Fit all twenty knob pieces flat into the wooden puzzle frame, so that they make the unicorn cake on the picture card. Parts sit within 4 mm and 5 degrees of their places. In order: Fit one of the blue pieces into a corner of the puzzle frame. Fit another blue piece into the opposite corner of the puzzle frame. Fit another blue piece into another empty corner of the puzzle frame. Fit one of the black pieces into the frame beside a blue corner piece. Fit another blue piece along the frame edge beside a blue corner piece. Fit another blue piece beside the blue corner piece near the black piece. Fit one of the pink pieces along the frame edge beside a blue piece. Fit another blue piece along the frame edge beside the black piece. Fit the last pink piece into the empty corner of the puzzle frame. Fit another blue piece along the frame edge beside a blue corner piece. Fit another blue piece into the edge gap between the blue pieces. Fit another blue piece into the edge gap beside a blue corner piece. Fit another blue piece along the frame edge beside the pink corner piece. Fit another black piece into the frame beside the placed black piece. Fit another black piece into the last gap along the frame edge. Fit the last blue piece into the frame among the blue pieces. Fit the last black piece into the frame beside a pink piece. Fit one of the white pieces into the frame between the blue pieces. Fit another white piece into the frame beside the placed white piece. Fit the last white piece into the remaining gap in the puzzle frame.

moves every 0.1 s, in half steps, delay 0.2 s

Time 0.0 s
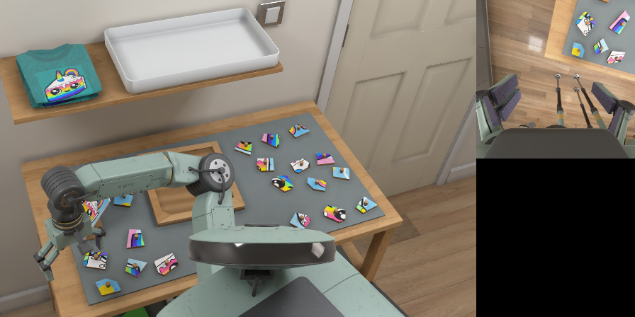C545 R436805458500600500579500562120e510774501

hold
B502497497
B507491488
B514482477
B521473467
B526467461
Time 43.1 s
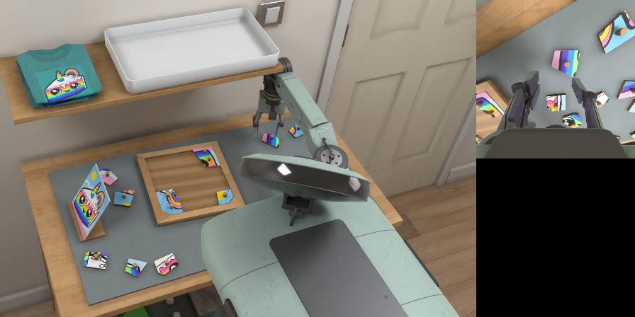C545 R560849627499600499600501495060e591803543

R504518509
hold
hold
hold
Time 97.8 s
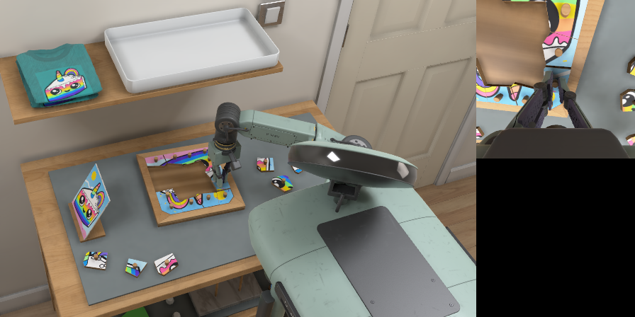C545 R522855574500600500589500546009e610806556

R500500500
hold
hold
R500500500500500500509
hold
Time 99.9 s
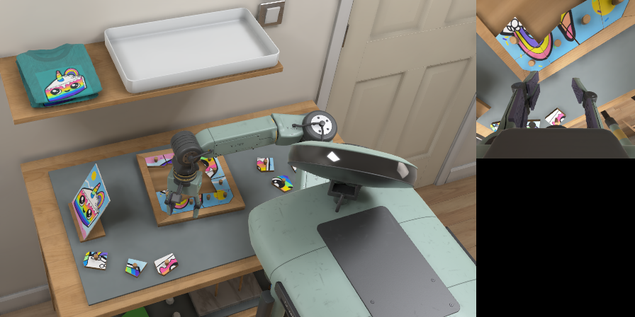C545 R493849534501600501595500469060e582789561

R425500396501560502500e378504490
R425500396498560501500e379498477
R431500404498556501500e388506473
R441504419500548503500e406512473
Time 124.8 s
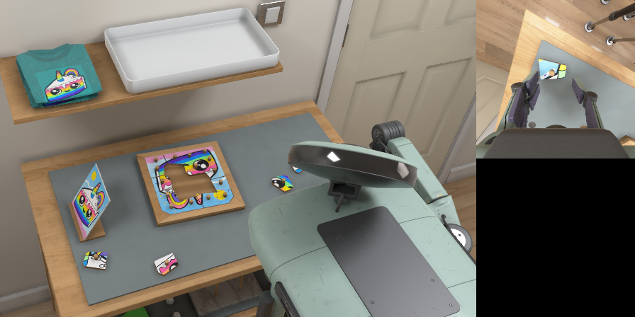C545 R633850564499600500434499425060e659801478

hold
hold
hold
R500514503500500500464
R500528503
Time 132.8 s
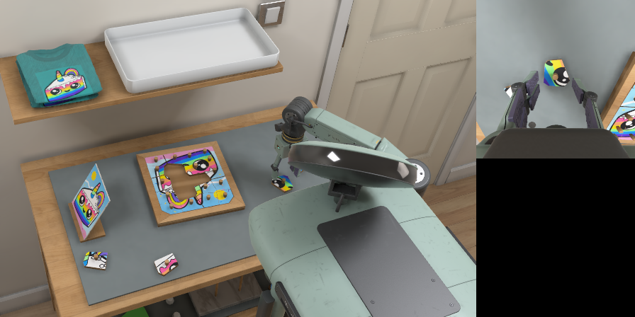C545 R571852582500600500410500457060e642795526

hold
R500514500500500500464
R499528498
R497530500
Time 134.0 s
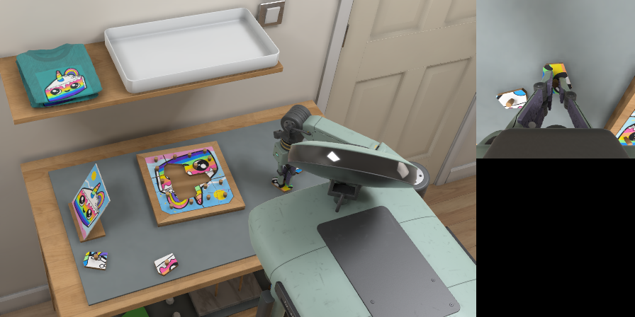C545 R571859582500600500410500457010e642798527

R500496500
R500480500500500500504
R496462501
R477454502500492500500
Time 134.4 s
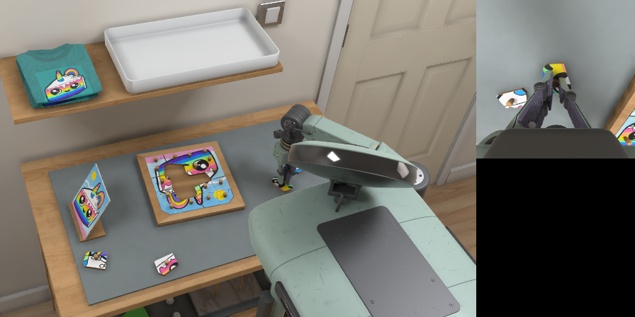C545 R571858582500600500410500457009e642798526

R450458501500478500500
R415476504500464500500
R387492506500452500500
R371500507500446500500
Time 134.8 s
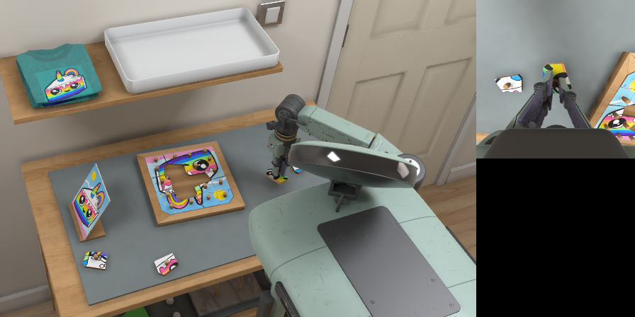C545 R564849582500600500415500448010e639794529

R368500507500446500500
R371500505501446502500
R371500505501444502500
R370500506501444502500
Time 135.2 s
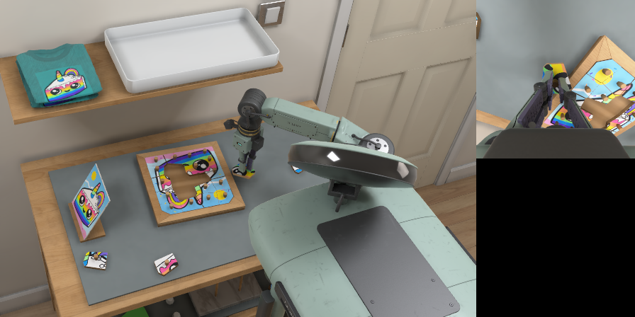C545 R536849584501600500442500419010e621793547

R370500506501446502500
R370502506501446502500
R375502507501446502500
R394502506501454502500
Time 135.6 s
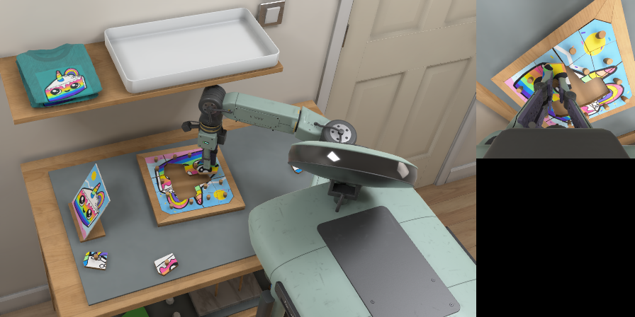C545 R507849585501600500480500402010e597795559

R417506504501466502500
R452516504501480502500
R481522504501490502500
R497516502
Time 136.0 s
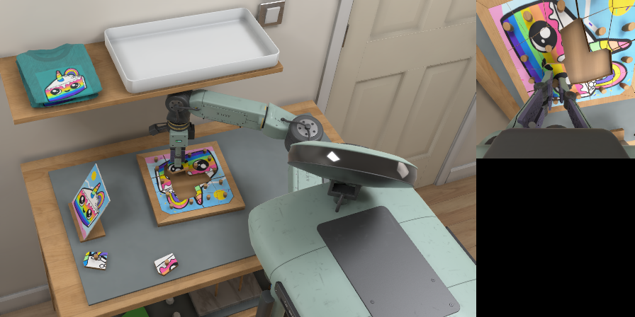C545 R487850586501600500510500401010e575797564

hold
hold
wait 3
R501500502
hold
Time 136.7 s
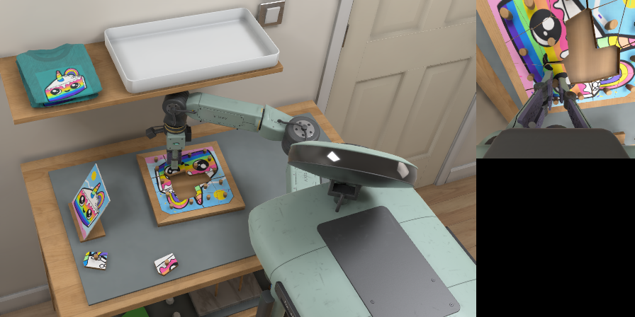C545 R485852586500600500513500401010e573799564

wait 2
R500502500500498500500
R499506498500494500500
R500510497500494500500
R502510499
R501508502
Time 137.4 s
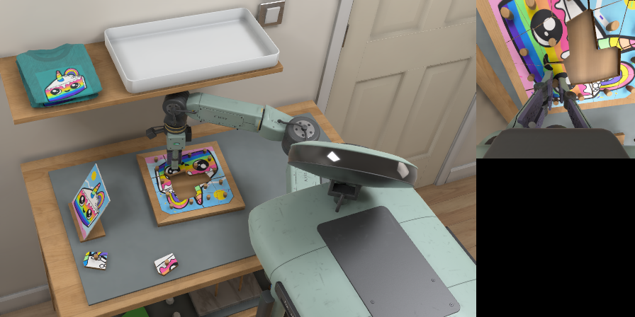C545 R485853586500600500515500401010e573799564

R500508503
R498510501
R498508501
hold
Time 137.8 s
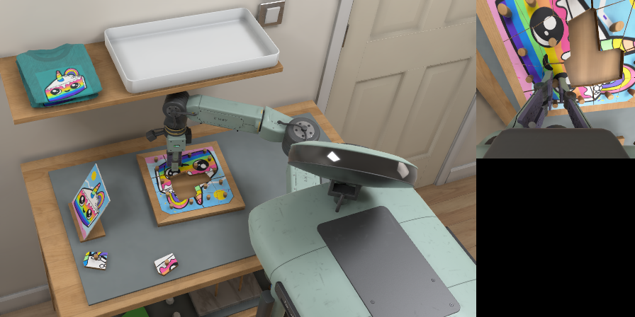C545 R486855586500600500516500401010e573800565

hold
R500502500500500500510
hold
hold
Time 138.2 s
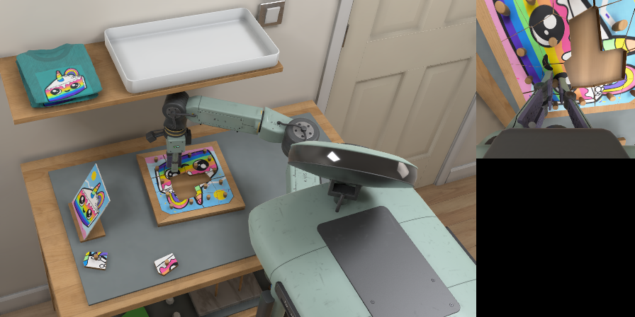C545 R485856586500600500516500401009e573800565

hold
R500496500
R500476500
R499458498500500500540
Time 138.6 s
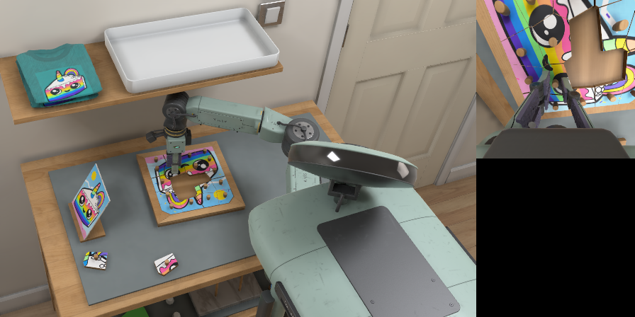C545 R485856586500600500516500401020e573800565

R497464482500498500500
R495482462500496500500e500498500
R490494429500494500500
R485498398500492500500
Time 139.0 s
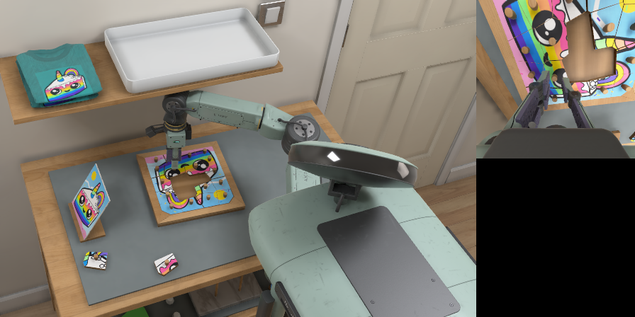C545 R485850585500600500516500401024e573797564

R484498382500490500500
R483500378499490498500
R482502376499490498500
R480500377497490500500
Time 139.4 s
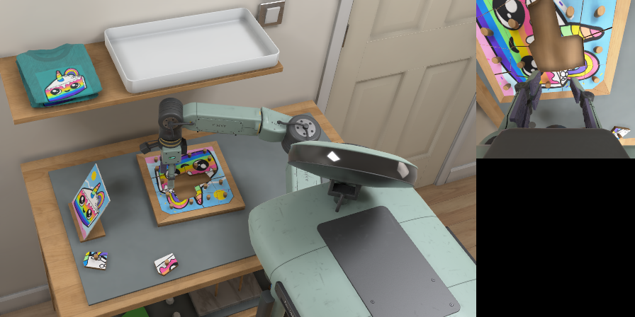C545 R482849565500600501522501402058e573796564

R477500377498490501500
R471500379498490501500
R456500384497490500500
R439500392499488498500
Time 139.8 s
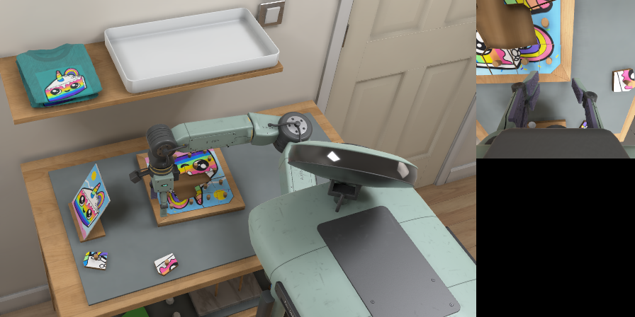C545 R478849538500600501529501404060e565793563

R422500406500488500500
R410500417498488501500
R401500435498490501500
R393502448498490501500
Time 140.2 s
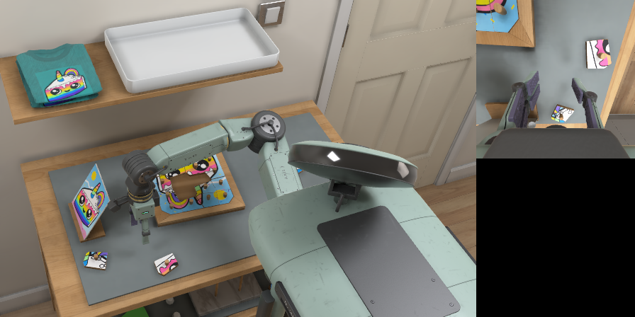C545 R465849515500600501538501407060e544791558

R406504463498492501500
R426508474500494503500
R455516488501496502500
R481520497
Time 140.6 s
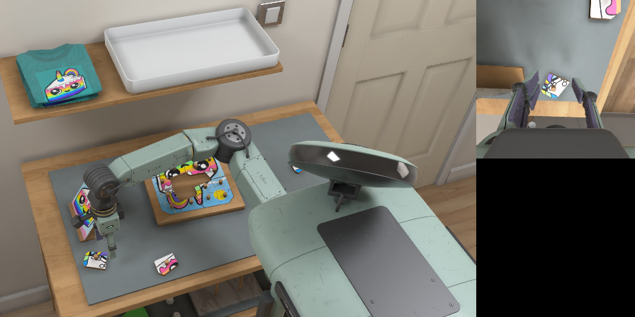C545 R444849502501600500544499410060e522792548

R495514503
R500506503500500503500
hold
hold
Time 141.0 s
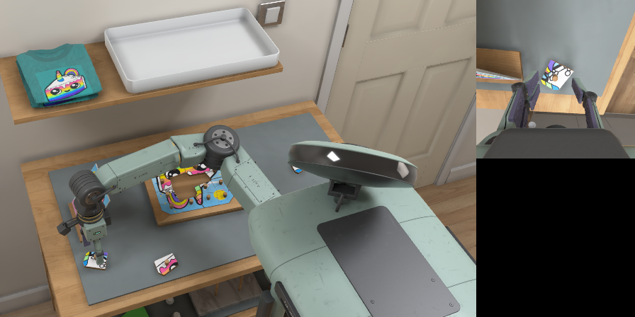C545 R438853501501600500546500411060e516794545

R500512500500500500464
R500526500
R500530500
R500524500500500500460
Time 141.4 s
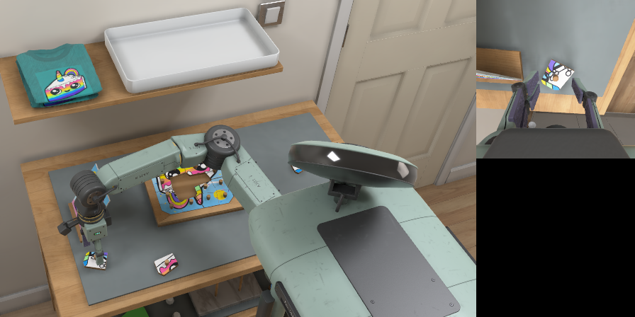C545 R438854501500600500546500411060e517795546

R500514500500500500460
R500504500500500500466
hold
R500500500
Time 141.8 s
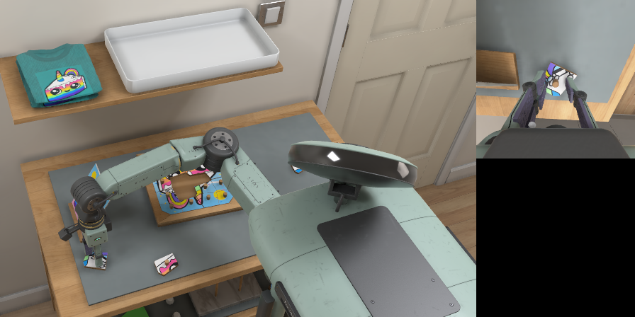C545 R438859501500600500546500411031e516797546

hold
hold
hold
R500496500
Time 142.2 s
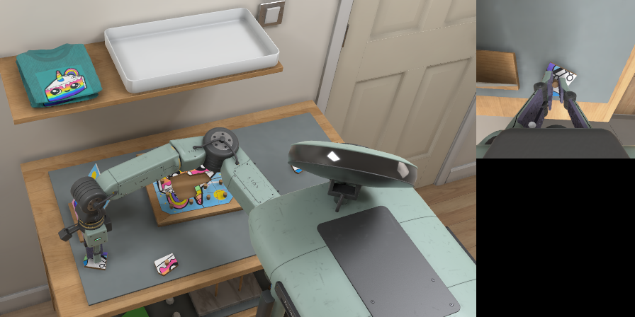C545 R438859501500600500546500411009e516797546

R500480500500500500504
R503462500500502500500
R518454505500514500500
R541458510500530500500
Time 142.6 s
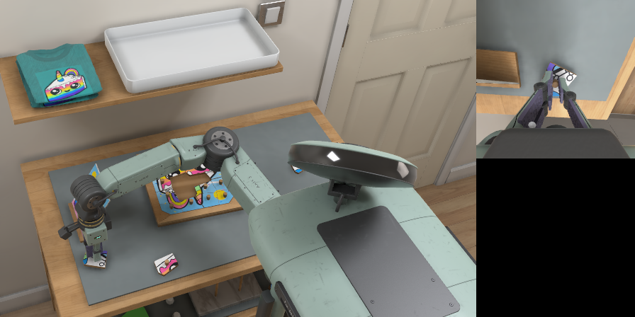C545 R438856501500600500546500411009e517796546

R575474521500554500500
R606490526500574500500
R624500531499586498500e609486548
R627502531499590498500e612508549
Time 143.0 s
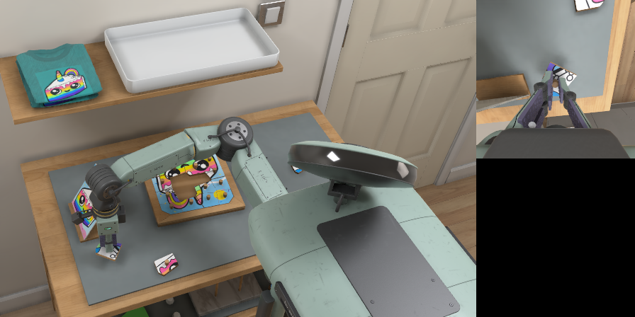C545 R450849504499600500517501401009e525790549

R628502533499592498500e620502538
R625500535498592497500e625490525
R616500543498594497500e624510521
R599500555499594498500e622510510
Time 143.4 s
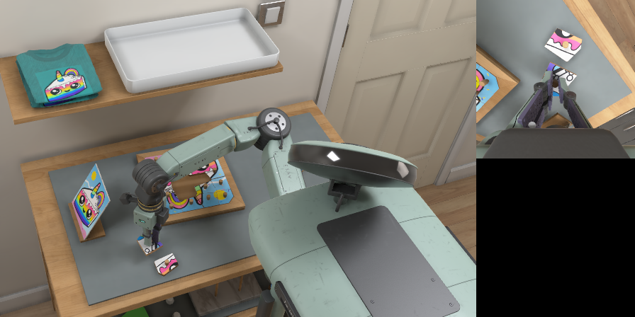C545 R477849511499600500453500412009e550788559

R574502575499596498500e613496497
R549500590500596497500e591484487
R521500607500594497500e564486487
R502500621500592500500e536516499
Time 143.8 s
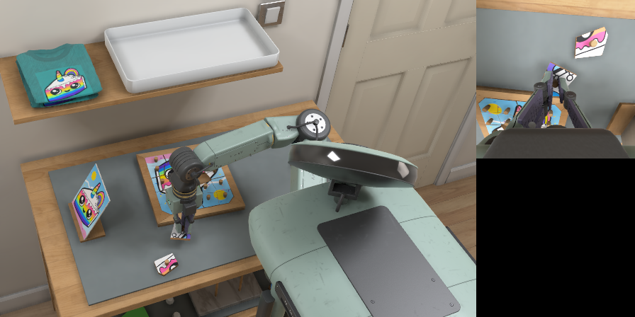C545 R496849524499600500407499464009e577788561

R489500625500588500500e518522505
R488502618502582499500e504508502
R489502600504570499500
R491506575503552500500
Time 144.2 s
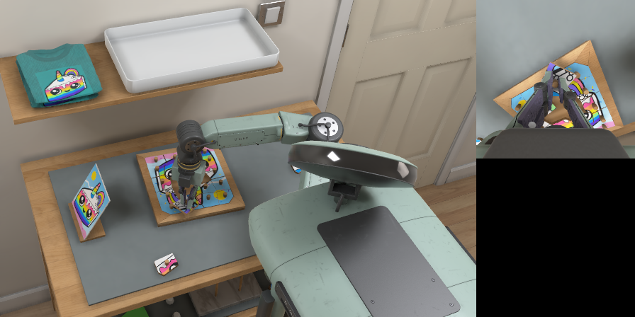C545 R497849549500600499405500531009e587790560

R494514543503530500500
R495520518501512502500
R498516504
R500506500500500500500
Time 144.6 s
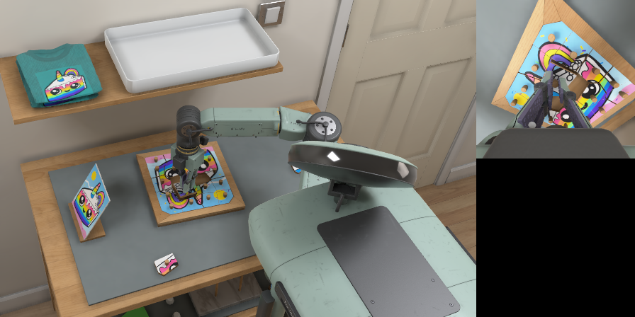C545 R495851563500600500420500560009e586789560

hold
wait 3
R499502498
R497506500
R498510501
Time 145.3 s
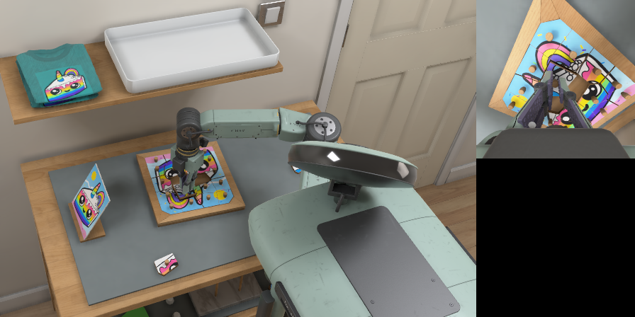C545 R495853563500600500420500561009e586790561

R500510500
R502510499
R502508499
R502506499
